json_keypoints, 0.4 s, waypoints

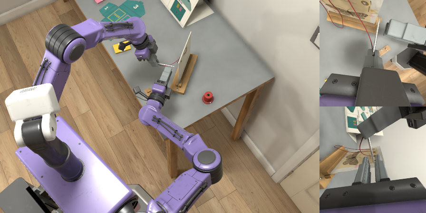R 578 153 1001, 91 42 -1, 1 0 100, 16. L 572 224 1001, 17 -30 -94, -87 -49 0, 4. Base. Camera 69 -381 2162, 29 34 -89, 71 -71 -4
{"right": {"points": [469.5, 101.9, 1001.3, 578.1, 152.8, 982.8, 578.4, 152.7, 1018.4]}, "left": {"points": [551.5, 260.0, 1113.1, 561.6, 218.0, 1000.6, 582.1, 229.6, 1000.6]}, "base": [0.0, 0.0, 0.000]}

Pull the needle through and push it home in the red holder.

{"right": {"points": [514.2, 55.4, 1001.2, 622.8, 106.2, 982.9, 623.0, 106.1, 1018.5]}, "left": {"points": [571.7, 263.0, 1113.2, 587.2, 223.2, 1000.6, 603.6, 234.7, 1000.5]}, "base": [0.2, 0.0, 0.000]}
